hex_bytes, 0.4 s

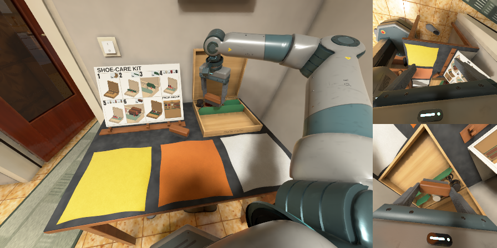R 144 328 584, 16 97 20, -78 0 63, 97. L -525 177 231, 45 87 22, -45 0 89, 128. Head -26 41. Camera 459, 0 66 75, 100 0 0

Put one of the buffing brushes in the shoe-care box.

6386E68617257E34C55367FA800801800800800000800800
